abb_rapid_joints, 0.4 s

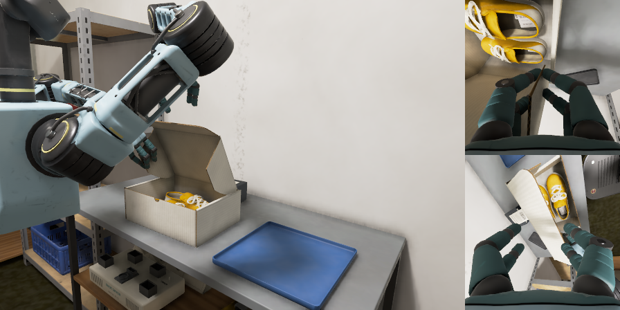R joints 143 33 -99 99 124 -92 -94, 413 -82 386, 28 9 -96, -91 35 -23, 63, tips 19 -40 131, 19 40 131, -19 39 131, -19 -39 131. L joints 120 48 -107 135 77 -70 6, 430 96 182, 51 -14 -85, -4 98 -18, 0, tips 19 6 130, 19 -7 130, -19 -8 131, -19 6 130. Torso joints 608. Base. Camera -147 -751 426, 75 62 -21, 64 -76 3
T_ROB_R: MoveAbsJ [142.9,33.4,-99.1,99.0,123.9,-92.3,-94.4], vmax, fine, tool0;
T_ROB_R: g_MoveTo 63.2;
T_ROB_R: Set_thumb [18.6,-39.8,131.2];
T_ROB_R: Set_index [18.6,39.6,131.0];
T_ROB_R: Set_middle [-18.6,39.5,130.9];
T_ROB_R: Set_ring [-18.6,-39.5,131.4];
T_ROB_L: MoveAbsJ [119.9,47.9,-106.7,135.0,77.1,-70.4,5.8], vmax, fine, tool0;
T_ROB_L: g_MoveTo 0.0;
T_ROB_L: Set_thumb [18.6,6.1,129.9];
T_ROB_L: Set_index [18.6,-7.4,130.4];
T_ROB_L: Set_middle [-18.6,-7.6,130.6];
T_ROB_L: Set_ring [-18.6,6.1,130.0];
Set_torso [607.6];
Set_base [0.0,0.0,0.0];

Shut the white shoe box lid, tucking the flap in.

T_ROB_R: MoveAbsJ [134.6,14.0,-97.7,81.0,121.5,-94.3,-117.5], vmax, fine, tool0;
T_ROB_R: g_MoveTo 63.4;
T_ROB_R: Set_thumb [18.6,-40.0,131.2];
T_ROB_R: Set_index [18.6,40.0,131.0];
T_ROB_R: Set_middle [-18.6,39.9,130.9];
T_ROB_R: Set_ring [-18.6,-39.9,131.4];
T_ROB_L: MoveAbsJ [119.9,48.0,-106.8,135.2,76.8,-70.3,5.9], vmax, fine, tool0;
T_ROB_L: Set_thumb [18.6,-4.1,125.0];
T_ROB_L: Set_index [18.6,11.3,119.6];
T_ROB_L: Set_middle [-18.6,11.4,119.6];
T_ROB_L: Set_ring [-18.6,-10.0,121.3];
Set_base [-0.2,-0.1,0.0];
